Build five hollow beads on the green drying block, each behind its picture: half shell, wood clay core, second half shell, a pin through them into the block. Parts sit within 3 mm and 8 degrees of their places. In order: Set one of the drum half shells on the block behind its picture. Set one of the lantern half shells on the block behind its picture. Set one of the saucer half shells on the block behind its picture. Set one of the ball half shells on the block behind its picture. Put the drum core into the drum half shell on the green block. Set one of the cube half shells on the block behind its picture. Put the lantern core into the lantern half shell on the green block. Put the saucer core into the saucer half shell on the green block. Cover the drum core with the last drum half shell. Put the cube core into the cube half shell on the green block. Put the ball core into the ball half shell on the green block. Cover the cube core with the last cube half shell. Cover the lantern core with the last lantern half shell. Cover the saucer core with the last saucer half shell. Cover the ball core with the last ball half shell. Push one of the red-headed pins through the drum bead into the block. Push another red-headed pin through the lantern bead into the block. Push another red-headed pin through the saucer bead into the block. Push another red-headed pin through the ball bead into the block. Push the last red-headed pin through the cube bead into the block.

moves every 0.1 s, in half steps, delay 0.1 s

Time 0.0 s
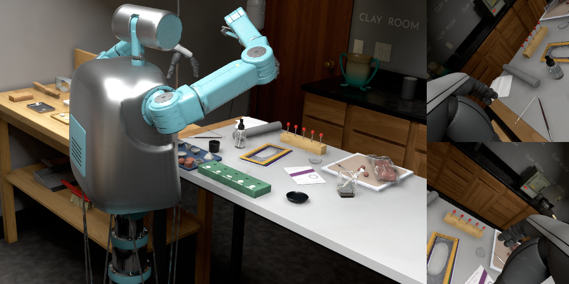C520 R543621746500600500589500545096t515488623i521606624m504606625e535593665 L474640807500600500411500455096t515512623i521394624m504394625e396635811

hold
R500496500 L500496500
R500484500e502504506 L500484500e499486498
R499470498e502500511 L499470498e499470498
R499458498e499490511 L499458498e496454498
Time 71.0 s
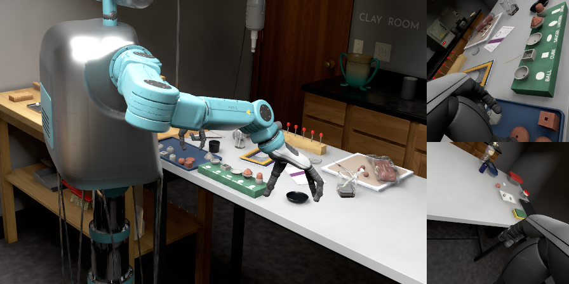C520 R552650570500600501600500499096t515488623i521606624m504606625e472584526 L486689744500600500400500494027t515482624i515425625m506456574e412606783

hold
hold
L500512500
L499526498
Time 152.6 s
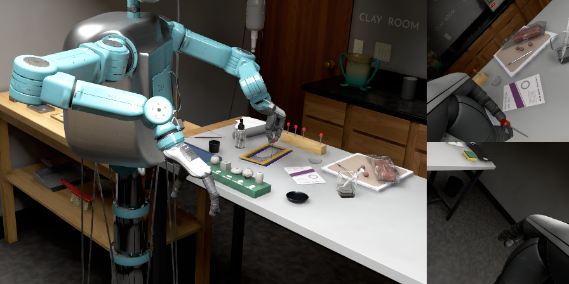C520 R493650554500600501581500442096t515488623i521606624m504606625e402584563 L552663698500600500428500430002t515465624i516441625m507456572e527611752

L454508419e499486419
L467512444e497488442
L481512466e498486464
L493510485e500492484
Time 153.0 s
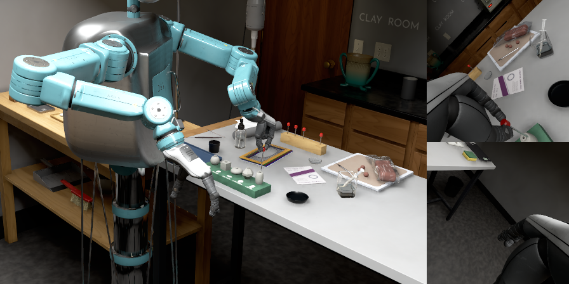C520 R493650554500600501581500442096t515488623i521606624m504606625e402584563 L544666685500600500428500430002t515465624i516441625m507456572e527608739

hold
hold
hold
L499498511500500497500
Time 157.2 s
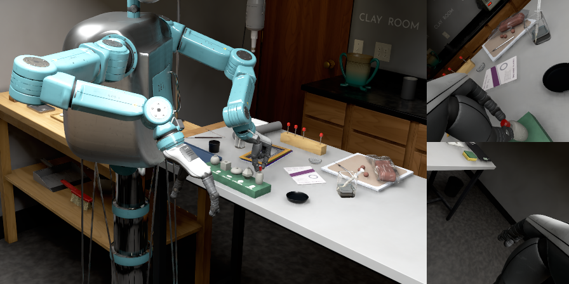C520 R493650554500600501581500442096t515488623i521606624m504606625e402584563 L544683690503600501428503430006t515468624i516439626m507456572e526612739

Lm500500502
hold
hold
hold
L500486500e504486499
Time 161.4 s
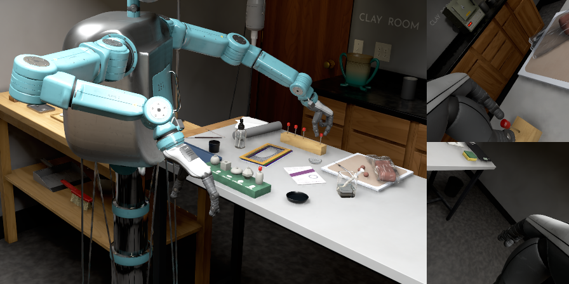C520 R493650554500600501581500442096t515488623i521606624m504606625e402584563 L610684782500600500408500461010t515471624i515436626m507456574e521606781

Li501506500
Lt500495500i500506500
Lt500496500i501506500
Lt500500499i500503499
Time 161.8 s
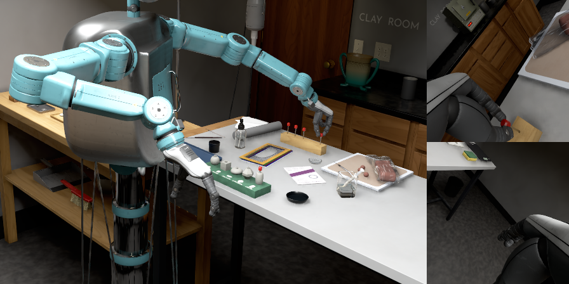C520 R493650554500600501581500442096t515488623i521606624m504606625e402584563 L610684782500600500408500461002t515466625i516442626m507456574e521606781

Lt500498499m500500499
L500498500t500498499
L500494500m500500498
L500488500e504486505
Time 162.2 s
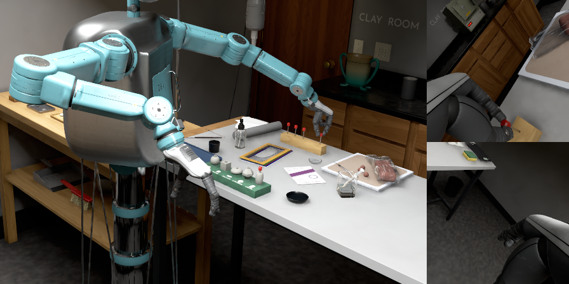C520 R493650554500600501581500442096t515488623i521606624m504606625e402584563 L610684782500600500408500461003t515467624i516442626m507456573e521606782

L502484499
L502478499
L500474500
L498472501
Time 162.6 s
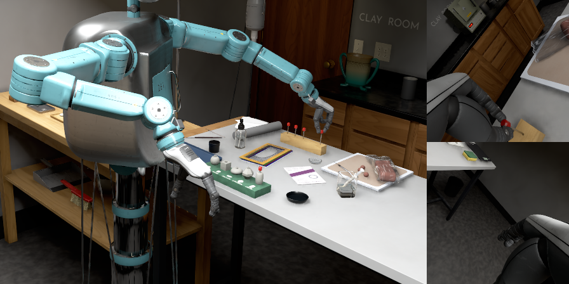C520 R493650554500600501581500442096t515488623i521606624m504606625e402584563 L610679781500600500408500461002t515466624i516442626m507456572e522602783

L500468500
L500466497
L495462494
L478450477
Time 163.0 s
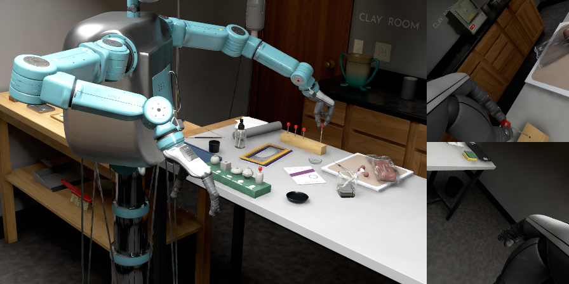C520 R493650554500600501581500442096t515488623i521606624m504606625e402584563 L610672781500600500408500461002t515466624i516442626m507456572e521598787

L459442456
L442452436e480458538
L429470421e482466528
L421486415
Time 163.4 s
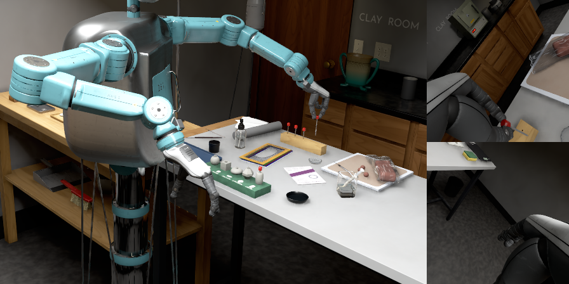C520 R493650554500600501581500442096t515488623i521606624m504606625e402584563 L599663769501600500408501461002t515466624i516442626m507456572e516590795

L420494413500498503500
L421500415
L422502412e510498487
L420502410e514496480
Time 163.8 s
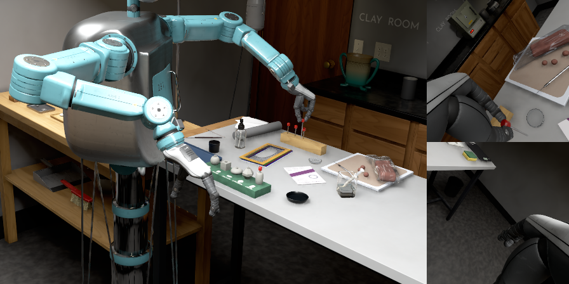C520 R493650554500600501581500442096t515488623i521606624m504606625e402583563 L582662751500600500408500460002t515466624i516442626m507456572e516589795

L422500412e518500474
L420502413e522504465
L421502415e526504457
L423500413e530506443
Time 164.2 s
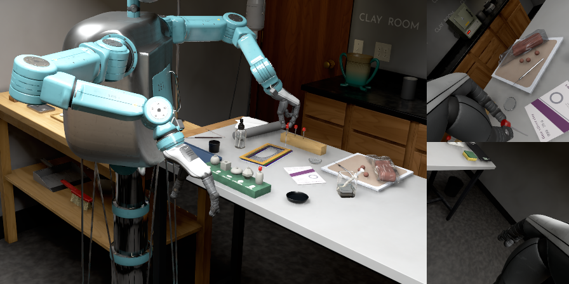C520 R493650554500600501581500442096t515488623i521606624m504606625e402584563 L566662733500600500408500460002t515466624i516442626m507456572e521589788

L422500412e530510437
L422502412e529514430
L421502415500498500500e529512420
L421502415
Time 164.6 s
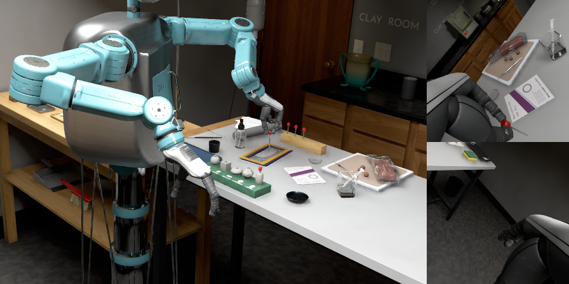C520 R493650554500600501581500442096t515488623i521606624m504606625e402584563 L549662714500600500409500460002t515466624i516442626m507456572e527591774

L421504415
L429510421
L440514433
L459520456
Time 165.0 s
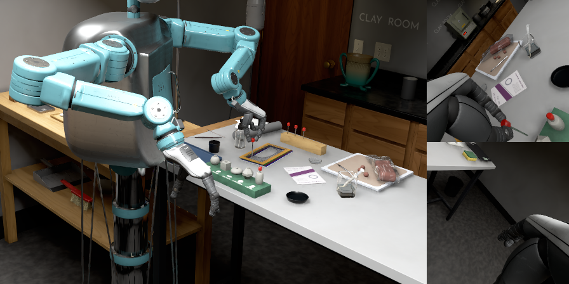C520 R493650554500600501581500442096t515488623i521606624m504606625e402584563 L535664698500600501409501459002t515466624i516442626m507456572e530597755

L478520474
L492514491
Le500496494
L500500500
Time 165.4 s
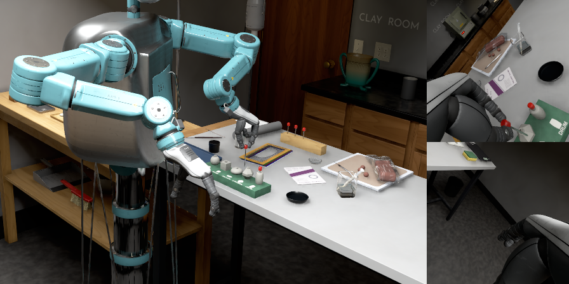C520 R493650554500600501581500442096t515488623i521606624m504606625e402584564 L532667695500600500409500459002t515466624i516442626m507456572e530599751

hold
hold
L509500511498500501500
L515500521
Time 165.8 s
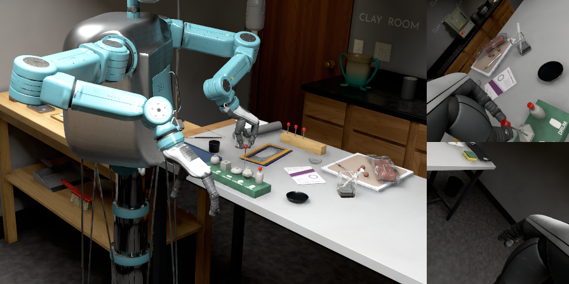C520 R493650554500600501581500442096t515488623i521606624m504606625e402584564 L532666695500600500409500459002t515466624i516442626m507456572e530599752

L518500524497500503500
L517502523
L510504512
L504506505
